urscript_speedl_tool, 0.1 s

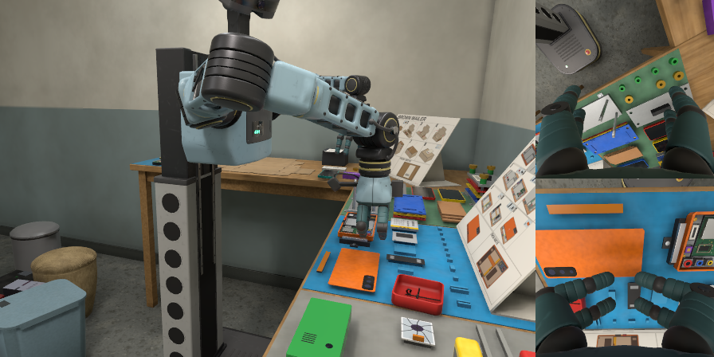R 218 272 692, 6 100 -1, 34 -1 94, 21, tips 19 -19 109, 19 19 109, -19 19 109, -19 -19 109. L 306 167 1277, 0 100 0, 76 0 65, 112, tips 19 66 131, 19 -66 131, -19 -66 131, -19 66 131. Base. Camera 321, 0 21 98, 100 -1 0

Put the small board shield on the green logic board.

speedl(in_tool([-0.147, -0.219, 0.038, 0.00, -0.10, 0.09]), a=5) # right
rq_move(206) # right
set_thumb([0.000, 0.000, 0.000]) # right
set_index([0.000, 0.000, 0.000]) # right
set_middle([0.000, 0.000, 0.000]) # right
set_ring([0.000, 0.000, 0.000]) # right
speedl(in_tool([0.000, 0.000, 0.000, 0.00, 0.00, 0.00]), a=5) # left
rq_move(0) # left
set_thumb([0.000, 0.000, 0.000]) # left
set_index([0.000, 0.000, 0.000]) # left
set_middle([0.000, 0.000, 0.000]) # left
set_ring([0.000, 0.000, 0.000]) # left
set_base([0.000, 0.000, 0.00])
